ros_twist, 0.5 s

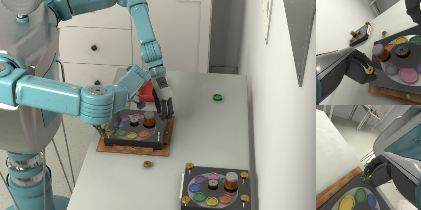R 351 -71 60, -1 1 -100, -96 -28 0, 16, tips 16 32 124, 23 63 124, 6 63 124. L 520 52 61, 0 1 -100, -58 82 1, 28, tips 15 -26 124, 24 -68 125, 7 -68 126. Base. Camera 690 -1465 1150, -10 82 -57, 99 12 -1

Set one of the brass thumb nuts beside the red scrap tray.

right_twist: {linear: {x: -0.001, y: -0.001, z: 0.000}, angular: {x: 0.00, y: 0.01, z: 1.13}}
right_gripper: {position: 0.001}
right_thumb: {thumb_x: 0.000, thumb_y: -0.005, thumb_z: 0.002}
right_index: {index_x: 0.000, index_y: 0.000, index_z: 0.000}
right_middle: {middle_x: 0.000, middle_y: 0.000, middle_z: 0.000}
left_twist: {linear: {x: 0.001, y: -0.001, z: -0.002}, angular: {x: -0.01, y: 0.00, z: -1.12}}
left_gripper: {position: 0.020}
left_thumb: {thumb_x: 0.000, thumb_y: -0.010, thumb_z: -0.001}
left_index: {index_x: -0.001, index_y: 0.005, index_z: 0.000}
left_middle: {middle_x: 0.000, middle_y: 0.009, middle_z: -0.001}
cmd_vel: {linear: {x: 0.000, y: 0.000}, angular: {z: 0.000}}
